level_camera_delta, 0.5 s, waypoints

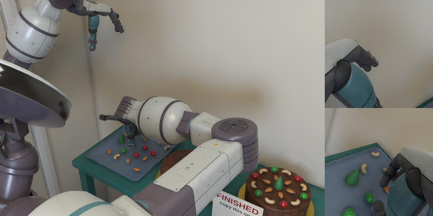R -127 839 1144, 1 100 5, 17 -5 98, 17, tips 24 32 134, 26 85 135, 8 54 93. L -218 437 1245, 13 98 18, -63 22 -74, 119, tips 22 14 152, 30 -130 154, 6 -130 154. Camera 1726, -1 52 86, 100 2 0

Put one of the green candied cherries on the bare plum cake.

R497537506500501500501t500500499i500500500m500499500 L500500500
